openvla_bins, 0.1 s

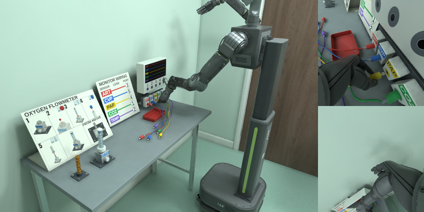R 326 -751 1799, -78 51 -36, -40 3 92, 81, tips 13 -10 103, 18 89 104, 3 90 105, -11 90 102, -24 88 86. L 10 -39 1810, -25 47 85, 52 -68 52, 5, tips 13 -27 104, 13 -53 105, 5 -38 54, -9 -36 48, -18 -35 44. Base. Camera 736, 1 -92 -40

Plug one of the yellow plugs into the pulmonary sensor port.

128 128 128 128 128 128 255 128 128 128 128 128 128 128 128 128 128 128 128 128 128 128 126 127 129 128 128 128 0 128 128 128 128 128 128 128 128 128 128 128 128 128 128 128 128 128 128
